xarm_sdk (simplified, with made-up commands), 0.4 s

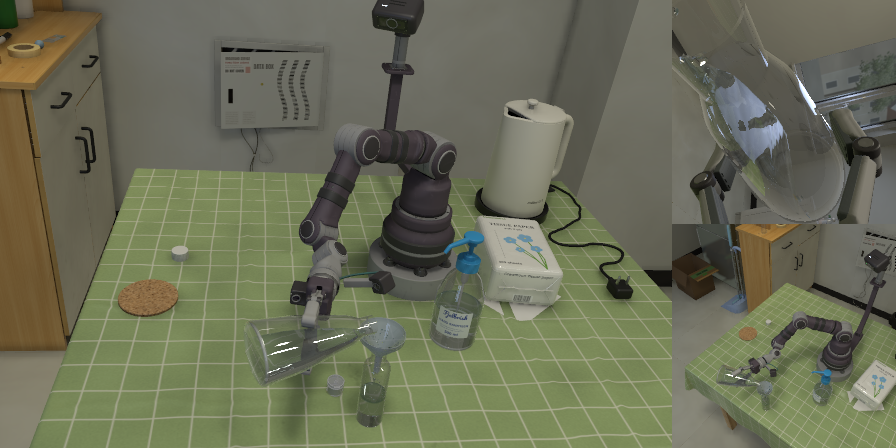R 239 398 180, 24 97 0, -1 0 100, 62. Camera 310 964 680, -14 -85 -50, -99 11 9
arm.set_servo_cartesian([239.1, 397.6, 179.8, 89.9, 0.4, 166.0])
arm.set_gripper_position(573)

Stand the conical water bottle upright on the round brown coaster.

arm.set_servo_cartesian([239.1, 397.6, 173.7, 92.1, -2.9, 165.9])
arm.set_gripper_position(491)
